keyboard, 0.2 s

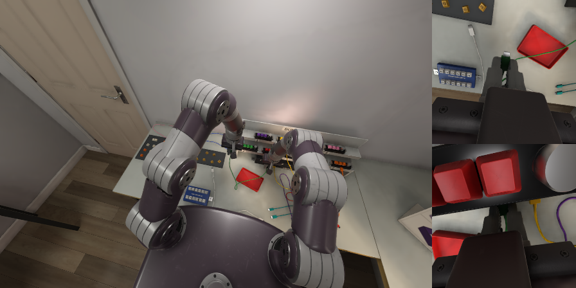R 311 862 457, 3 99 13, 97 0 -23, 13. L 76 676 437, 1 100 8, 97 0 -23, 11. Base. Camera 905, 0 81 59, 100 0 0

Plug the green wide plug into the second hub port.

R> d1 w3 x13 L> x11
